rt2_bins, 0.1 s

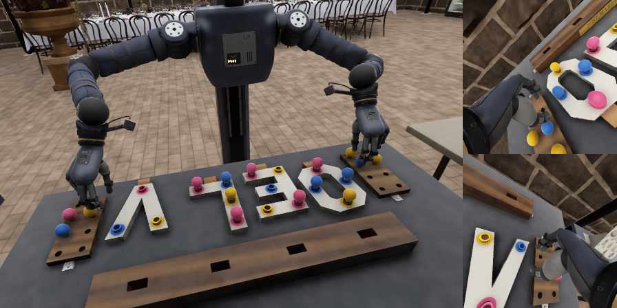R 542 -475 104, -1 0 -100, 94 -33 -1, 39, tips 15 20 125, 24 74 126, 6 74 125, -10 41 65, -22 39 59. L 543 261 104, 0 -1 -100, -99 13 0, 39, tips 15 -20 125, 24 -74 126, 6 -73 125, -10 -40 66, -22 -40 59. Base. Camera 1083 -210 553, -81 13 -57, 19 98 -6

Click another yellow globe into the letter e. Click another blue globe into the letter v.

0 132 110 128 128 128 122 151 128 128 128 128 128 128 128 128 128 128 128 128 128 128 128 122 145 128 129 128 134 152 128 128 128 128 128 128 128 128 128 128 128 128 129 129 129 128 128 128
